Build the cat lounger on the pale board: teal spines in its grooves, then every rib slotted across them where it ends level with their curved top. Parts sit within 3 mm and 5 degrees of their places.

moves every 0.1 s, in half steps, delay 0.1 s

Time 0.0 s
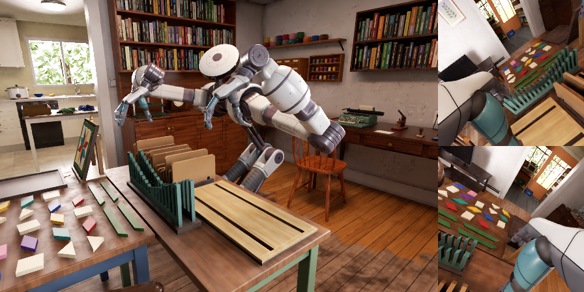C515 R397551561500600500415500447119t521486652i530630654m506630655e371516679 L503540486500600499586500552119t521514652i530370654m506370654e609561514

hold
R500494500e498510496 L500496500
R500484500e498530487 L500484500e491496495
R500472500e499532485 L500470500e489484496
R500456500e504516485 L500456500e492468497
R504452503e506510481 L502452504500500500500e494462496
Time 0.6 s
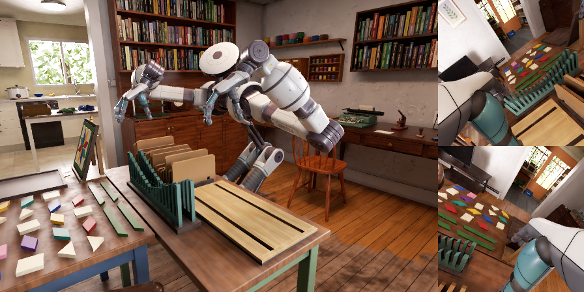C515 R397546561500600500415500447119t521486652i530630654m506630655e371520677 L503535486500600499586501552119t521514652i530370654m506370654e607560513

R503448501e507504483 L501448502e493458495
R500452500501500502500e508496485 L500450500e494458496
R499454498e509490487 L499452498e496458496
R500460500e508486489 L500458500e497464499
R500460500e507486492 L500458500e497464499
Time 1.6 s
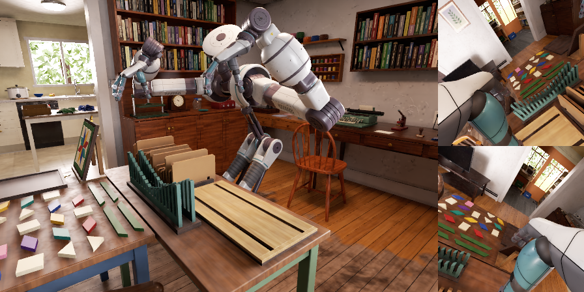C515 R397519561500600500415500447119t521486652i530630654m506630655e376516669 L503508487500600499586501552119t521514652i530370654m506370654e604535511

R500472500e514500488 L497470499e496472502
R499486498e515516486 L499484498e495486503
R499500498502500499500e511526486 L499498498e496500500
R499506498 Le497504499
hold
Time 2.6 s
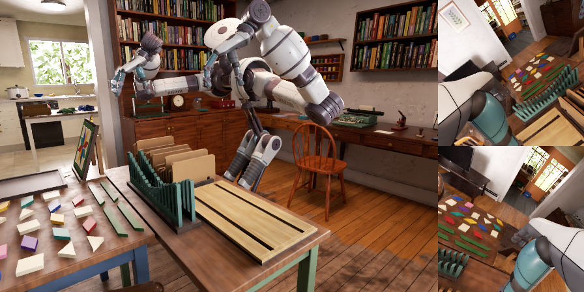C515 R397516561500600500415500447119t521486652i530630654m506630655e379519666 L503504487500600499586500552119t521514652i530370654m506370654e603532512

B498514514
L506502495 B497518518
B496523522
B495527525
L502500499 B494530528
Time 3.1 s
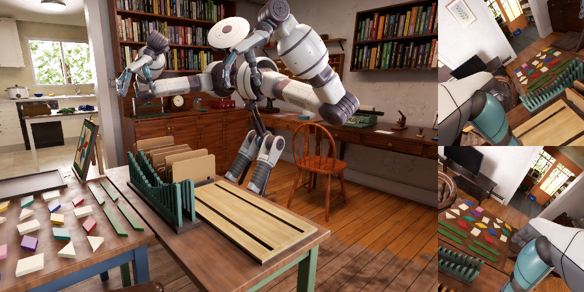C515 R411516545500600500419500442119t521486652i530630654m506630655e385519652 L521504478500600499582500557119t521514652i530370654m506370654e617532509

B493532531
B493534534
B493536535
B492537536
B492537536
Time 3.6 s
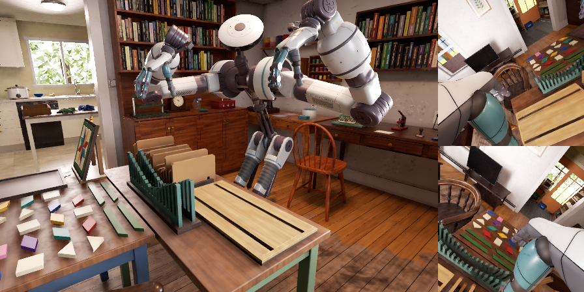C515 R440516518500600500426500432119t521486652i530630654m506630655e400519621 L557504464500600499575500567119t521514652i530370654m506370654e648532507

B492536535
B493535534
B493534532
B494531530
B495527527
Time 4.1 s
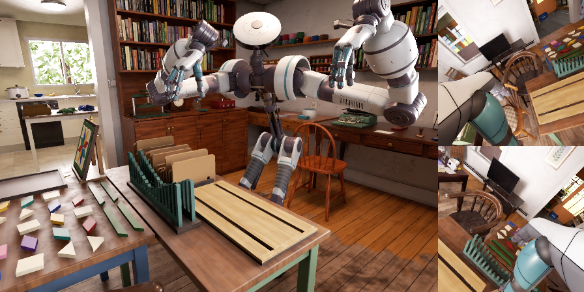C515 R474516493500600500436500423119t521486652i530630654m506630655e422519590 L597504455500600499565500576119t521514652i530370654m506370654e682532509

B496524523
B496520519
B497515515
B498510511
B499506505
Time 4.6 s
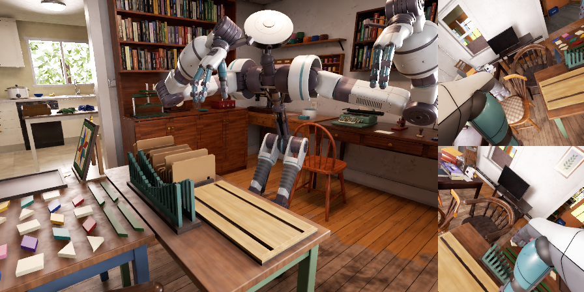C515 R495516480500600501442500419119t521486652i530630654m506630655e437519572 L621504452500600500560501580119t521514652i530370654m506370654e703532513

hold
hold
hold
hold
hold
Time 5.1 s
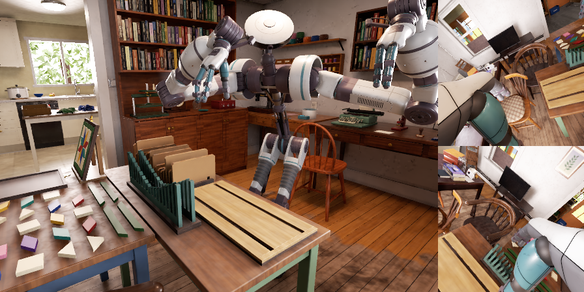C515 R496516480500600500442500419119t521486652i530630654m506630655e439519570 L622504452500600499559500581119t521514652i530370654m506370654e705532513

hold
hold
hold
R490500516t500501501i500499501m500498500e482486518
R478500533500498500500t500505501i500495501m500495500e460468542
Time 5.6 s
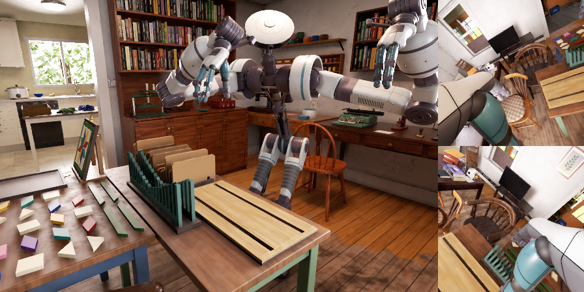C515 R496516480500600500442500419119t521486652i530630654m506630655e439519570 L622504452500600499559500581119t521514652i530370654m506370654e705532513

R463498556500492500500t500508501i500492501m500492500e435450577
R452498575500486500500t500511501i500491500m500490500e422434605
R445502587499478498500t500512501i500495499m500489500e416438633
R440508592501472497500i500497498m500489500e424476640
R442518591501466497500t500504499i500496499m500489500e441516634
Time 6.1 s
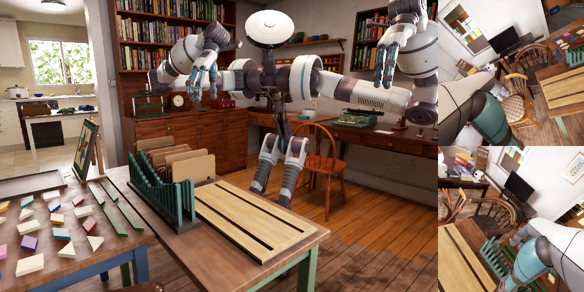C515 R485517498499600500453500412096t522500656i530616655m506617654e422505593 L622504452500600499559501581119t521514652i530370654m506370654e705532513

R446526585501462497500t500501498i500493499m500489500e453536630
R449530578501462497500t500504499i500491500m500489500e463536628
R454526574502462499500t500508500i500490500m500489500e472546616
R455522571502460499500t500510500i500489500m500489500e482544609
R456526569502460499500t500511500i500489500m500488500e488534611
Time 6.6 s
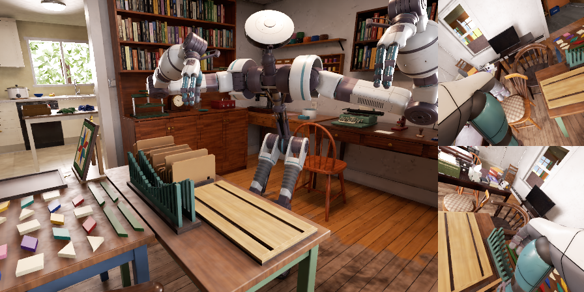C515 R472523520499600500486500401074t522508653i530605655m506600655e411513627 L622504452500600499559501581119t521514652i530370654m506370654e705532513

R455524567502462499500t500510500i500489500m500488500e492520611
R456524569502462499500t500510500i500489500m500489500e497514611
R456524569501462497500t500510500i500489500m500489500e502510608
R457526570501462497500t500510500i500489500m500493500
R454526574502462499500t500510500i500489500m500495500
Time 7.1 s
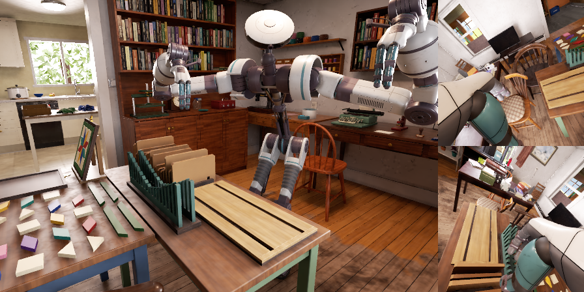C515 R460529538500600500521500402041t522523654i530587655m506582655e409519656 L622504452500600499559501581119t521514652i530370654m506370654e705532513

R449528578502462499500t500511500i500494500m500496500
R445530583502462499500t500511500i500494500
R441532589502464499500t500507498i500494498m500496499
R442534591502470499500t500500499i500498500m500499500
R445538587502478499500t500501500
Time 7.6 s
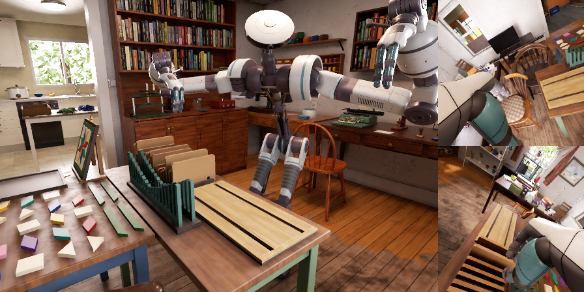C515 R447537560500600499553499415018t522537653i530576654m506576654e414517684 L622504452500600499559501581119t521514652i530370654m506370654e705532513

R453546572502486499500t500505499i500498499m500499499
R465552555t501518496i500489497m500494498
R480548532503498501500t500500501i500501500m500501500
R491536513t500500501i500501501m500501501
R496520502t499492502i500507502m500504501
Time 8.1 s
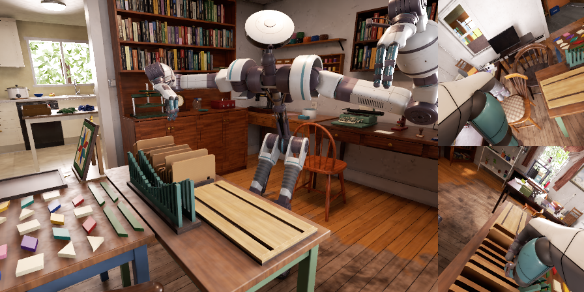C515 R438549575500600500560500420009t522544652i530572653m506574653e422510705 L622504452500600499559501581119t521514652i530370654m506370654e705532513

R498506501500500500500
hold
hold
hold
L499502498
L498504496501500502500
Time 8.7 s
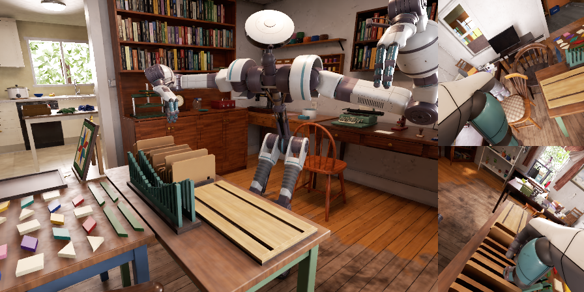C515 R437551575500600500560500420017t521539653i530577655m506577654e423509705 L622504452500600499559500581119t521514652i530370654m506370654e705532513

L497508495
L494512492504498503500e493512495
L490518489504498504500
L488522486505498506500
L488524484505498506500e488522495
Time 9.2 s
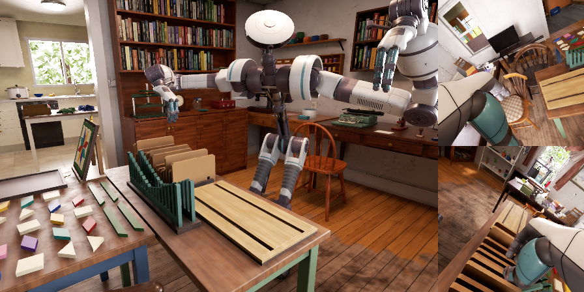C515 R437551575500600500560500420017t521539653i530577655m506577654e423510705 L621507450498600502559500581119t521514652i530370654m506370654e704534513

L483530484506496508500e483532493
L479534479507496510500e479532490
L472538476509496509500e479532490
L466542477509498509500e473534486
L459544476509498509500e471538486
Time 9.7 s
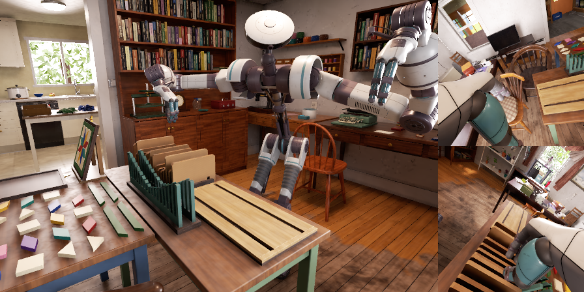C515 R437551575500600500560500420017t521539653i530577655m506577654e423510705 L615515445490599509556498583119t521514652i530370654m506370654e700541511

L455546476510498511500e465540484
L447548475510498511500e463540483
L438550475511498513500e457542481
L428552475512498512500e451542477
L418552478512500510500e447540475
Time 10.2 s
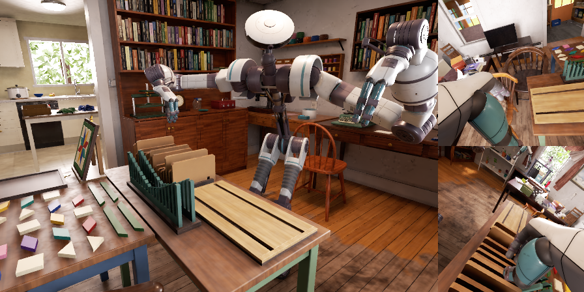C515 R437551575500600500560500420017t521539653i530577655m506577654e423510705 L602528439481596518555495583119t521514652i530370654m506370654e690551506

L411552482510502511500e443538475
L402550486510502511500e438538473
R500500500 L392546489511502508500
L383544493511502508500
L376540497508504507500
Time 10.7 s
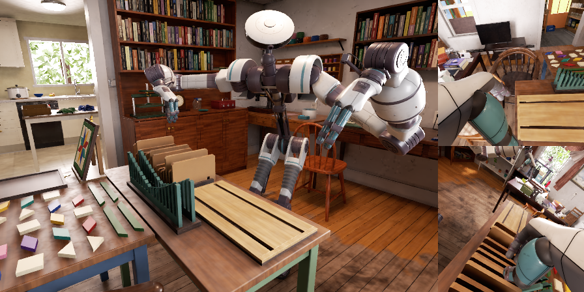C515 R437551575500600500560500420017t521539653i530577655m506577654e423510705 L576541435473592530557490582119t521514652i530370654m506370654e674560498

L368538505508506507500e420520468
R500500500 L363532512507506505500e419510466
L358528519504506504500e416506465
L354524525504508503500e412502465
L352518530503508501500e410494466
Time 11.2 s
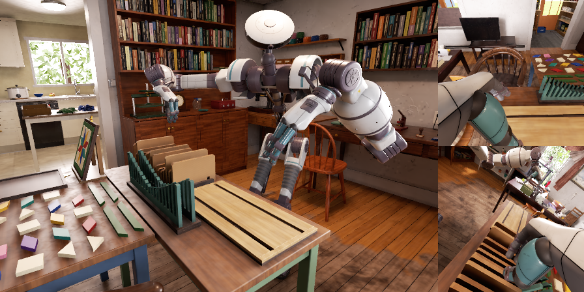C515 R437551575500600500560500420017t521539653i530577655m506577654e423510705 L540550438472588539562486577119t521514652i530370654m506370654e652564489

L353514537501508502500e411488468
L357512544498510501500e413484472
L361510548497510499500e411478473
L365504551495508498500e412470474
L370506557494508496500e412466476
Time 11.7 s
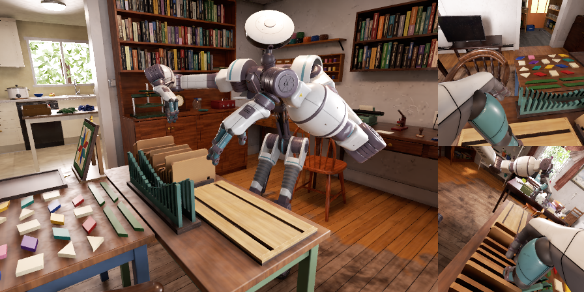C515 R437551575500600500560500420017t521539653i530577655m506577654e423510705 L502554448476587542569484571119t521514652i530370654m506370654e626559480

L377502558491508495500e414460480
L386504558488508495500e418458482
L392502557487508495500e421454485
L400504556487508495500e425452488
L410502553487508495500e429450491
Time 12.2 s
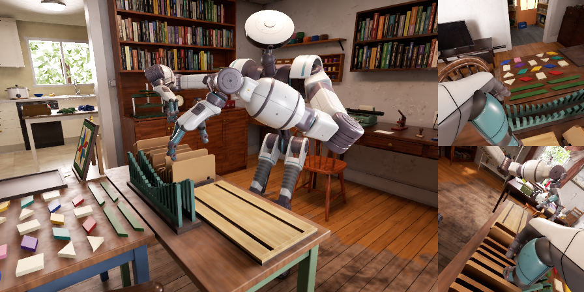C515 R437551575500600500560500420017t521539653i530577655m506577654e423510705 L470556464485592536573486566119t521514652i530370654m506370654e603548475

L417504550487506495500e433450495
L425504546484506495500e437448498
L434502542484506495500e441446498
L442506535484504495500e446450500
L448504530485504496500e450450502
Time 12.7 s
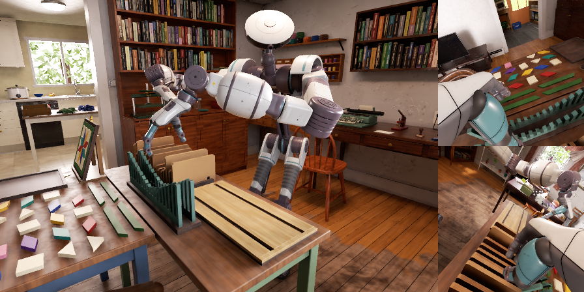C515 R437551575500600500560500420017t521539653i530577655m506577654e423510705 L448557476493597525577490563119t521514652i530370654m506370654e584534474

L453502527485504496500e455452504
L460504522485502496500e461456506
L465504519486502498500e465460506
L471502514487502497500e470462506
L477504511489504496500e470468506
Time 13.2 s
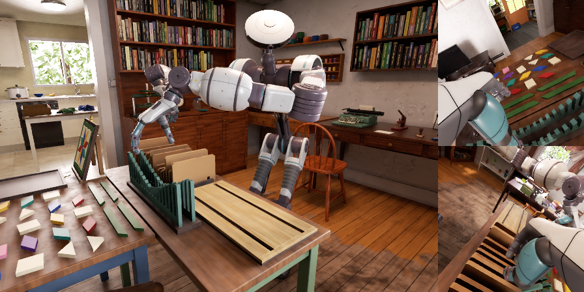C515 R437551575500600500560500420017t521539653i530577655m506577654e423509705 L436559483497599511579495562119t521514652i530370654m506370654e572521475

L479500508490502498500e476470505
L483500506490502498500e480474505
L487498504491502500500e487480504
L490502503493500499500e488486504
L494500501e490486503
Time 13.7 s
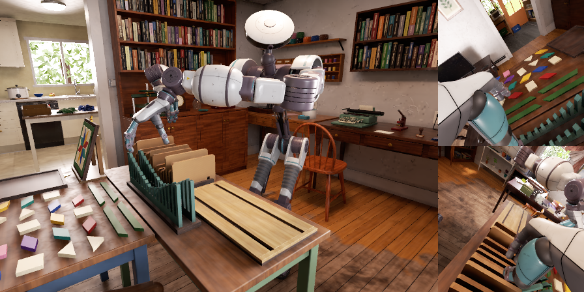C515 R437551575500600500560500420017t521539653i530577655m506577654e423510705 L431559485500600502580499560119t521514652i530370654m506370654e566514477

L496502502
L498498501
hold
hold
L500518500t500498501i500502501m500502500
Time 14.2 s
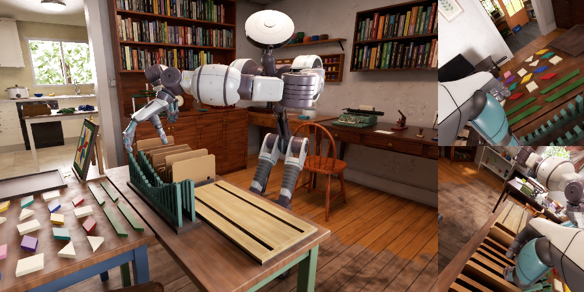C515 R437551575500600500560500420017t521539653i530577655m506577654e423510705 L430559485500600500580500561119t521514652i530370654m506370654e565512477

L500536500t500495501i500505501m500506500
L500552500t500492501i500508501m500509500
L499554498t500490501i500510500m500510500
L499558498t500489500i500510500m500511500e499524503
L500558500t500489500i500510500m500511500
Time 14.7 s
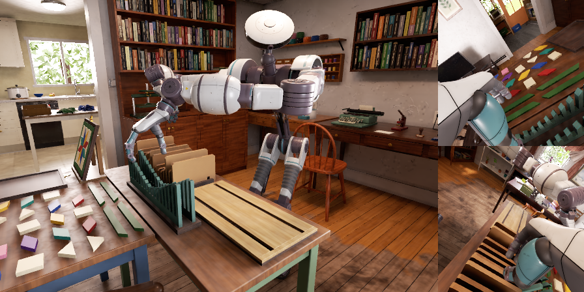C515 R437551575500600500560500420017t521539653i530577655m506577654e423510705 L430570485500600500580500561103t522504653i530381655m506380654e565518477

L498556501t500489500i500510500m500511500
L500560500498502501500t500489500i500511500m500511500
L500560500t500489500i500511500m500511500
L500556500t500490500i500511500m500511500e500526504
L500548500t500490500i500511500m500511500e500520504
